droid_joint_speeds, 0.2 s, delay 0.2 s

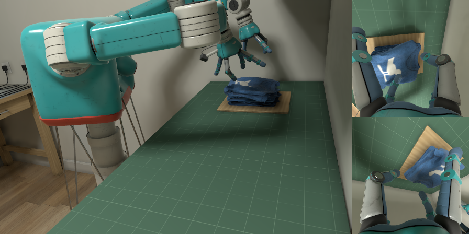R joints 93 31 -72 93 74 -79 31, 519 -10 162, 36 14 -92, 58 75 33, 60, tips 0 -37 123, 90 0 114, 0 36 123, -96 0 109. L joints 105 43 -99 69 -74 62 62, 636 163 180, 31 -10 -95, 91 31 26, 60, tips 0 36 123, 96 0 108, 0 -37 123, -91 0 113. Torso joints 377. Base. Camera 305 -949 393, -2 93 -37, 99 -2 -11

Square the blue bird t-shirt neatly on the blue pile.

[0.00, 0.00, 0.00, -0.01, 0.00, 0.00, -0.01, 0.53, 0.000, 0.000, 0.000, 0.000, 0.000, 0.000, 0.000, 0.000, 0.000, 0.000, 0.000, 0.000, 0.00, -0.01, 0.00, -0.02, 0.00, 0.00, -0.01, 0.52, 0.000, 0.000, 0.000, 0.000, 0.000, 0.000, 0.000, 0.000, 0.000, 0.000, 0.000, 0.000, 0.000, 0.000, 0.000, 0.00]
